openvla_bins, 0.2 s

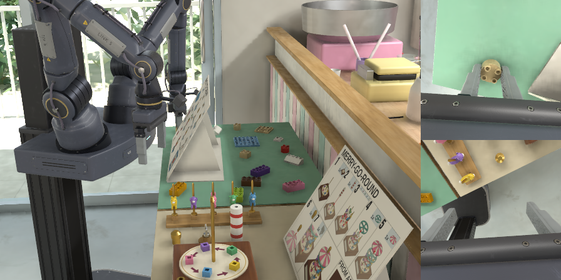R -150 29 1400, 2 94 34, -31 33 -89, 110. L -130 -48 2263, 2 94 34, 27 32 -91, 30. Base. Camera 747, -2 -94 -34

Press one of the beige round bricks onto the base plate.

128 128 128 128 128 128 255 128 128 128 128 128 128 47 128 128 128
